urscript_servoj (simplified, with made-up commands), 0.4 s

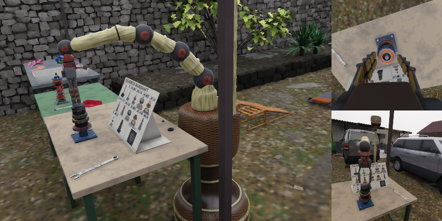R joints 15 39 11 50 0 81 -3, 758 -200 238, -1 0 -100, -22 -98 0, 69. Torso joints 106. Base. Camera 985 1333 670, -42 -84 -35, -88 48 -7
servoj([0.2701, 0.6761, 0.1835, 0.8747, 0.0014, 1.4131, -0.0506])
rq_move(122)
set_torso([0.106])
set_base([0.000, 0.000, 0.0000])

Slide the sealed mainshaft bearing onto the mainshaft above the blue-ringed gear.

servoj([0.2704, 0.6741, 0.1847, 0.8773, 0.0017, 1.4125, -0.0509])
rq_move(191)
